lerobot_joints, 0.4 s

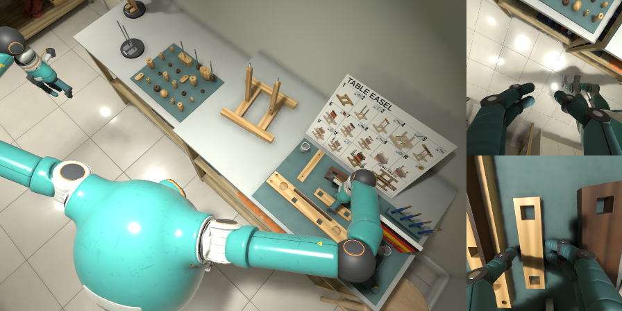R joints 42 114 -52 95 -67 61 -162, 358 -582 29, -4 1 -100, 93 -37 -4, 44, tips 0 -52 145, 12 10 147, -12 10 146. L joints 81 121 -37 110 -59 104 -67, 341 441 302, 0 0 -100, 0 -100 0, 30, tips 0 25 146, 12 -23 147, -12 -23 147. Torso joints 416. Base. Camera 22 -297 1102, 33 13 -93, 32 -95 -2
{"right_j1.pos": 42.1, "right_j2.pos": 113.6, "right_j3.pos": -51.9, "right_j4.pos": 95.4, "right_j5.pos": -66.8, "right_j6.pos": 60.5, "right_j7.pos": -161.6, "right_grip.pos": 35, "right_thumb_x.pos": 0.0, "right_thumb_y.pos": -51.7, "right_thumb_z.pos": 145.4, "right_index_x.pos": 11.5, "right_index_y.pos": 9.6, "right_index_z.pos": 146.8, "right_middle_x.pos": -11.5, "right_middle_y.pos": 9.9, "right_middle_z.pos": 146.5, "left_j1.pos": 81.3, "left_j2.pos": 120.8, "left_j3.pos": -36.7, "left_j4.pos": 110.2, "left_j5.pos": -59.0, "left_j6.pos": 104.0, "left_j7.pos": -66.6, "left_grip.pos": 24, "left_thumb_x.pos": 0.0, "left_thumb_y.pos": 24.5, "left_thumb_z.pos": 145.8, "left_index_x.pos": 11.5, "left_index_y.pos": -23.0, "left_index_z.pos": 146.8, "left_middle_x.pos": -11.5, "left_middle_y.pos": -23.1, "left_middle_z.pos": 146.8, "t1.pos": 416.5, "forward.pos": 0.0, "left.pos": 0.0, "turn_left.pos": 0.0}

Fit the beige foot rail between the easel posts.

{"right_j1.pos": 41.9, "right_j2.pos": 113.2, "right_j3.pos": -52.0, "right_j4.pos": 95.3, "right_j5.pos": -67.2, "right_j6.pos": 60.1, "right_j7.pos": -161.5, "right_grip.pos": 21, "right_thumb_x.pos": 0.0, "right_thumb_y.pos": -41.7, "right_thumb_z.pos": 145.4, "right_index_x.pos": 11.5, "right_index_y.pos": 0.6, "right_index_z.pos": 140.8, "right_middle_x.pos": -11.5, "right_middle_y.pos": -0.1, "right_middle_z.pos": 140.5, "left_j1.pos": 81.3, "left_j2.pos": 120.7, "left_j3.pos": -36.7, "left_j4.pos": 110.3, "left_j5.pos": -59.0, "left_j6.pos": 104.0, "left_j7.pos": -66.6, "left_grip.pos": 24, "left_thumb_x.pos": 0.0, "left_thumb_y.pos": 25.1, "left_thumb_z.pos": 146.1, "left_index_x.pos": 11.5, "left_index_y.pos": -22.8, "left_index_z.pos": 147.0, "left_middle_x.pos": -11.5, "left_middle_y.pos": -22.8, "left_middle_z.pos": 147.0, "t1.pos": 416.5, "forward.pos": -0.1, "left.pos": -0.1, "turn_left.pos": 0.0}
